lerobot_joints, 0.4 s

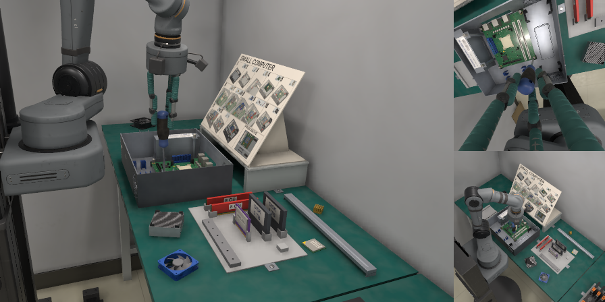R joints -65 97 -3 123 -14 78 97, 324 63 209, -1 16 -99, 42 -90 -15, 37. Torso joints 718. Base. Camera 102 -894 491, 37 86 -35, 93 -37 5
{"j1.pos": -65.3, "j2.pos": 97.3, "j3.pos": -3.3, "j4.pos": 122.8, "j5.pos": -13.9, "j6.pos": 78.0, "j7.pos": 97.5, "grip.pos": 29, "t1.pos": 718.1, "forward.pos": 0.0, "left.pos": 0.0, "turn_left.pos": 0.0}

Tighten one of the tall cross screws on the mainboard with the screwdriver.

{"j1.pos": -70.6, "j2.pos": 104.7, "j3.pos": -4.7, "j4.pos": 125.0, "j5.pos": -9.6, "j6.pos": 72.4, "j7.pos": 130.9, "grip.pos": 0, "t1.pos": 717.7, "forward.pos": 0.0, "left.pos": -0.1, "turn_left.pos": 0.0}
